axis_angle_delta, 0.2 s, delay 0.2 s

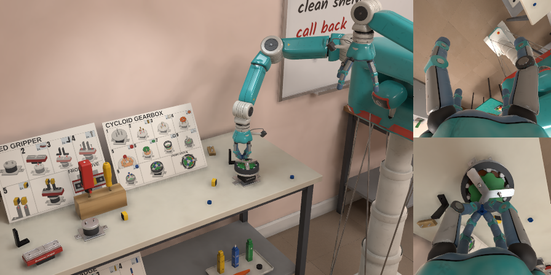R 451 -436 115, -1 0 -100, 99 16 -1, 11, tips 0 -13 122, 13 0 122, 0 12 122, -12 0 122. L 409 92 607, 0 0 -100, 0 -100 0, 126, tips 0 73 123, 73 0 123, 0 -73 123, -73 0 123. Base. Camera 1551 1070 1151, -47 -76 -45, -85 53 -1

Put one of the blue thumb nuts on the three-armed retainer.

right position: 0.0 0.0 -1.2; rotation: -0.47 -0.75 -0.45 0.1; gripper: 0.0; thumb: 0.0 1.7 -1.1; index: -2.5 0.0 -1.7; middle: 0.0 -2.5 -1.7; ring: 2.5 0.0 -1.7
left position: 0.0 0.0 0.0
